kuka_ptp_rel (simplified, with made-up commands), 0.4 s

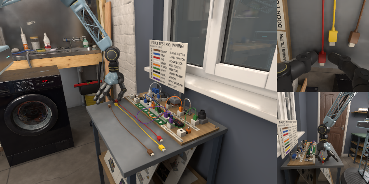R joints -46 63 -31 104 -119 -32 -29, 646 237 28, 0 0 -100, -100 -6 0, 19, tips 0 -23 176, 30 125 156, 0 20 178, -30 124 157. Torso joints 649. Base. Camera 354 -707 447, 40 84 -36, 90 -44 -2

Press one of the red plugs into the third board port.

PTP_REL {A1 0.16, A2 0.45, A3 0.25, A4 -0.32, A5 0.22, A6 0.18, A7 -0.10}
GRIP(18.2)
SET_thumb({thumb_x 0.0, thumb_y 2.6, thumb_z -0.1})
